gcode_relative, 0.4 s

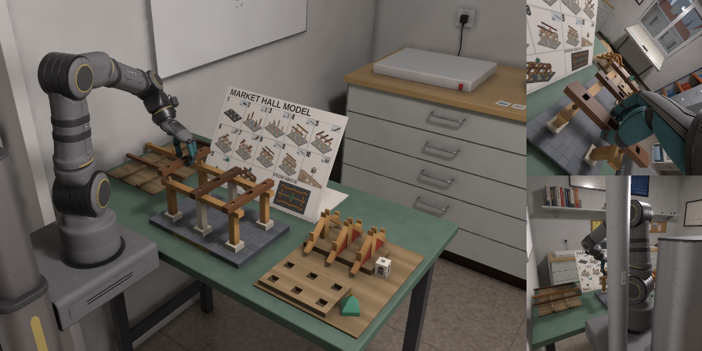R 365 -14 168, 0 0 -100, -1 -100 0, 15, tips 13 24 104, 18 52 105, 4 52 105. Base. Camera -498 -949 803, 69 54 -48, 61 -79 0

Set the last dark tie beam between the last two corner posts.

G91 G1 X-0.2 Y-0.7 Z-2.1 A0.0 B0.0 C0.0 S0.5
